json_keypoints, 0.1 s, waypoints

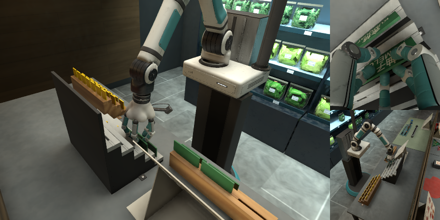R 576 69 113, 12 -2 -99, 99 -2 12, 30, tips 0 -26 146, 25 -6 147, 13 16 145, -13 17 145, -26 -5 146. Base. Camera 925 573 627, -58 -61 -55, -74 68 3
{"arm": {"points": [561.8, 71.2, 232.6, 551.0, 69.6, 110.6, 600.3, 68.3, 116.3], "thumb": [0.0, -26.1, 146.0], "index": [25.3, -6.2, 146.8], "middle": [12.6, 16.2, 145.1], "ring": [-13.2, 17.3, 145.4], "little": [-26.3, -5.3, 146.5]}, "base": [0.0, 0.0, 0.000]}

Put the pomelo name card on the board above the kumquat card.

{"arm": {"points": [563.7, 71.0, 238.5, 549.3, 69.4, 116.0, 605.6, 68.0, 122.5], "thumb": [0.0, -25.1, 146.0], "index": [23.3, -6.2, 146.8], "middle": [16.6, 22.2, 147.1], "ring": [-16.2, 21.3, 147.4], "little": [-24.3, -6.3, 146.5]}, "base": [0.0, 0.2, 0.000]}
